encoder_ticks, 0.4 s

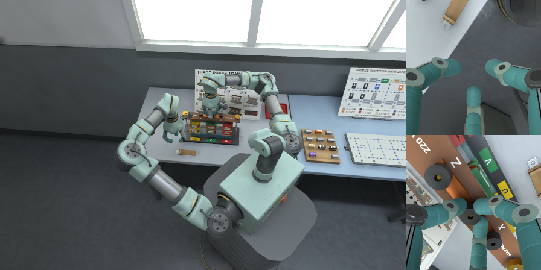R joints 95 41 -79 103 -130 130 130, 486 -205 200, 0 -1 -100, 39 92 -1, 15, tips 0 -17 145, 11 3 143, -8 15 144. L joints 121 18 -107 96 -92 98 -123, 471 51 250, 0 0 -100, -96 -27 0, 33, tips 0 25 147, 21 -12 147, -21 -12 146. Torso joints 317. Base. Camera -120 389 1175, 45 -39 -81, -69 -72 -3
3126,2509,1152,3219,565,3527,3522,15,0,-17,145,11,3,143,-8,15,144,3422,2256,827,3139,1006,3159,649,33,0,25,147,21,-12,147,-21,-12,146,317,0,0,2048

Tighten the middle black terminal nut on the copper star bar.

3117,2506,1167,3208,541,3547,3631,12,1,4,132,-14,10,131,3,-21,124,3421,2254,826,3135,1006,3159,647,33,0,25,146,20,-13,147,-22,-12,146,317,0,0,2048
